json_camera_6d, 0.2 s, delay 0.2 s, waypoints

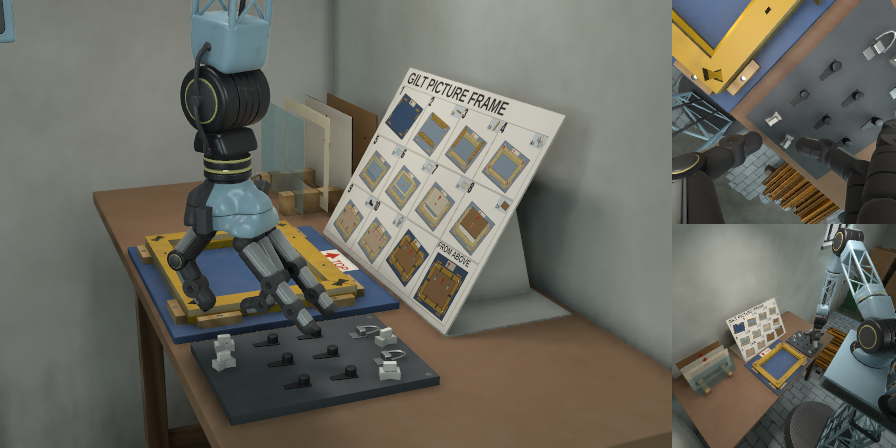R -136 109 1173, -1 95 31, 91 14 -40, 40, tips 0 -39 164, 30 124 158, 0 24 160, -30 125 157. Base. Camera 538, 0 -95 -31
{"arm": {"position": [-0.136, 0.109, 1.173], "rotation": [0.422, -0.276, 0.864, 0.907, 0.136, -0.399], "gripper": 0.040, "thumb": [0.000, -0.039, 0.164], "index": [0.030, 0.124, 0.158], "middle": [0.000, 0.024, 0.160], "ring": [-0.030, 0.125, 0.157]}, "base": [0.000, 0.000, 0.000]}

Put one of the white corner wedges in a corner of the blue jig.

{"arm": {"position": [-0.141, 0.119, 1.155], "rotation": [0.681, -0.221, 0.698, 0.732, 0.216, -0.646], "gripper": 0.028, "thumb": [0.000, -0.030, 0.158], "index": [0.030, 0.125, 0.157], "middle": [0.000, 0.019, 0.160], "ring": [-0.030, 0.125, 0.157]}, "base": [0.001, 0.000, 0.000]}
